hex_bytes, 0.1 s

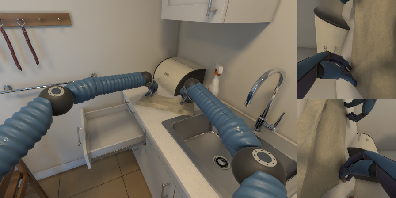R 283 525 847, 47 84 26, -44 -3 90, 0, tips 15 37 144, 23 46 142, 5 49 143, -11 42 138. L 2 524 957, -31 85 43, -77 4 -64, 32, tips 14 -18 144, 23 -65 142, 6 -65 142, -11 -66 137. Camera 1457, 0 51 86, 100 0 0

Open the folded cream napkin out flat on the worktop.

800800800800800800FFF8008008008008008008008008008008008007D88107A6800800800A458008288008007CE8008007DB8008007CE800
